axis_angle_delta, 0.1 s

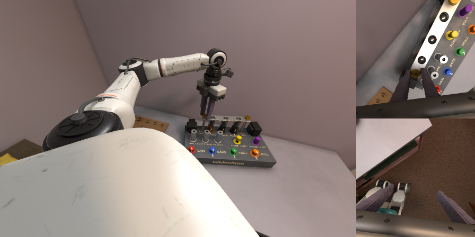R 330 -260 1092, 0 0 -100, 0 -100 0, 128. L 452 425 970, 0 0 -100, 5 -100 0, 31. Base. Head 62 40. Camera 110 75 1339, 36 68 -64, 88 -47 0

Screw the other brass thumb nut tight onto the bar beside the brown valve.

left position: 0.0 0.0 0.0; rotation: 0.00 0.00 1.00 22.5
base: 0.0 0.0 0.0
